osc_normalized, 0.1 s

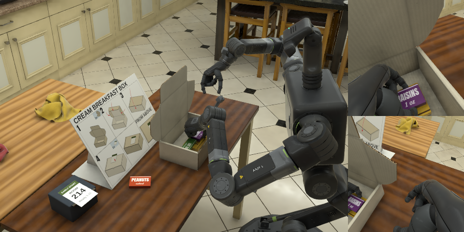R 407 -303 152, -5 49 -87, 95 -25 -19, 35, tips 15 12 124, 15 81 126, 7 43 74, -10 40 66, -22 39 59. L 453 -124 34, -12 -36 -92, -94 34 -2, 26, tips 15 -17 124, 15 -72 126, 6 -45 66, -10 -42 59, -22 -41 53. Base. Camera 360 1226 969, 12 -84 -53, -99 -14 -1

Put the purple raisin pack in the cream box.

[0.000, 0.000, 0.000, 0.000, 0.000, 0.000, 0.28, 0.000, 0.000, 0.000, 0.000, 0.000, 0.000, 0.000, 0.000, 0.000, 0.000, 0.000, 0.000, 0.000, 0.000, 0.000, 0.000, 0.000, 0.000, 0.000, 0.000, 0.000, 0.76, 0.000, -0.031, -0.002, 0.005, 0.024, -0.007, 0.000, 0.000, -0.011, 0.000, -0.007, -0.007, -0.002, 0.000, -0.007, 0.000, 0.000, 0.000]
